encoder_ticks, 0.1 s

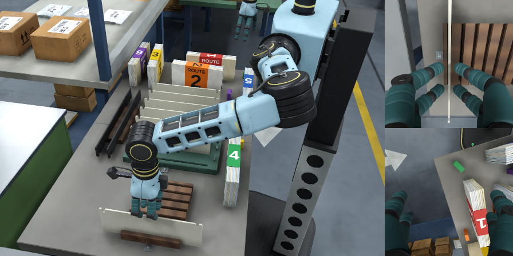R joints 80 99 -71 137 98 -95 -51, 312 -343 182, 0 0 -100, 0 100 0, 112, tips 19 -66 131, 19 66 131, -19 66 131, -19 -66 131. L joints 54 120 -78 99 -75 68 -97, 236 619 105, 0 0 -100, 25 -97 0, 13, tips 18 15 131, 19 -15 131, -19 -14 131, -19 14 131. Torso joints 735. Base. Camera -83 1088 811, 32 -71 -62, -91 -42 2
2963,3169,1237,3603,3160,962,1465,112,19,-66,131,19,66,131,-19,66,131,-19,-66,131,2667,3417,1160,3175,1195,2827,939,13,18,15,131,19,-15,131,-19,-14,131,-19,14,131,735,0,0,2048

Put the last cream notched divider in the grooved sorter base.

2964,3169,1237,3603,3160,962,1465,112,19,-66,131,19,66,131,-19,66,131,-19,-66,131,2665,3411,1150,3174,1193,2816,940,13,19,15,131,19,-16,131,-19,-15,132,-19,14,131,735,0,0,2048
